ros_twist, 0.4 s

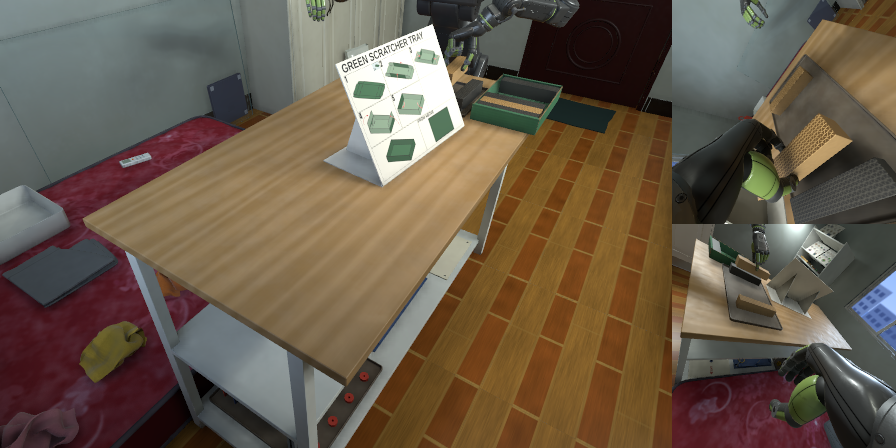R 377 -399 926, 10 13 -99, 69 70 16, 36, tips 15 21 124, 21 72 125, 4 72 125, -12 73 122, -27 74 109. L 548 217 892, 32 0 -95, -3 100 -1, 19, tips 15 -23 124, 16 -71 125, 7 -43 66, -10 -41 58, -21 -39 53. Base. Camera 1966 592 1384, -67 -39 -63, -50 87 0

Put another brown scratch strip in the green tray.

right_twist: {linear: {x: 0.000, y: 0.001, z: 0.000}, angular: {x: 0.00, y: 0.00, z: 0.00}}
right_gripper: {position: 0.036}
right_thumb: {thumb_x: 0.000, thumb_y: 0.000, thumb_z: 0.000}
right_index: {index_x: 0.000, index_y: 0.000, index_z: 0.000}
right_middle: {middle_x: 0.000, middle_y: 0.000, middle_z: 0.000}
right_ring: {ring_x: 0.000, ring_y: 0.000, ring_z: 0.000}
right_little: {little_x: 0.000, little_y: 0.000, little_z: 0.000}
left_twist: {linear: {x: -0.027, y: 0.079, z: 0.004}, angular: {x: 0.01, y: 0.00, z: 0.69}}
left_gripper: {position: 0.004}
left_thumb: {thumb_x: 0.000, thumb_y: 0.000, thumb_z: 0.000}
left_index: {index_x: 0.000, index_y: 0.000, index_z: 0.000}
left_middle: {middle_x: 0.000, middle_y: -0.001, middle_z: -0.004}
left_ring: {ring_x: 0.000, ring_y: -0.002, ring_z: -0.003}
left_little: {little_x: -0.001, little_y: -0.003, little_z: -0.002}
cmd_vel: {linear: {x: 0.000, y: 0.000}, angular: {z: 0.000}}
